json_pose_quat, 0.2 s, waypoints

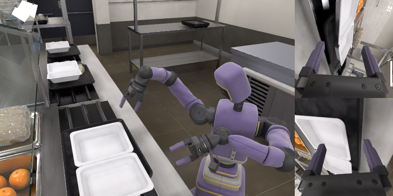R 243 -469 165, 33 -33 -88, -63 62 -47, 68. L 429 -188 126, 51 -78 -36, 20 -30 93, 68. Camera 1014 -62 680, -82 -33 -47, -38 93 0
{"right": {"position": [0.243, -0.469, 0.165], "rotation": [0.092, -0.374, 0.896, -0.222], "gripper": 0.068}, "left": {"position": [0.429, -0.188, 0.126], "rotation": [0.543, 0.789, 0.236, 0.163], "gripper": 0.068}}

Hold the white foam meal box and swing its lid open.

{"done": true}
